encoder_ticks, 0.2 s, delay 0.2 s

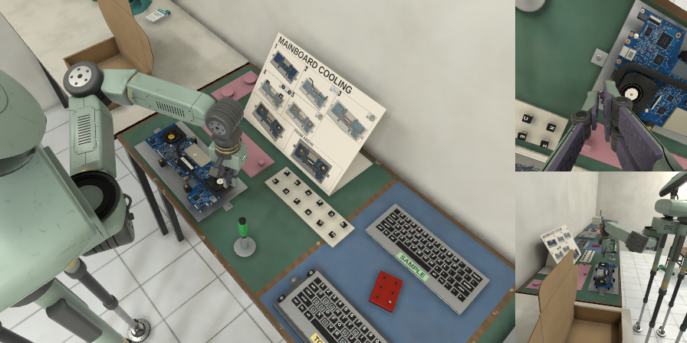R joints -69 102 77 133 73 91 90, 565 3 86, 1 0 -100, -43 90 -1, 5. Torso joints 617. Base. Camera 223 -519 974, 38 45 -81, 77 -64 0
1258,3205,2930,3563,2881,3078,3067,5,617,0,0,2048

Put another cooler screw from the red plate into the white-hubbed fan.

1090,3163,2924,3607,2902,3106,3193,2,617,0,0,2048
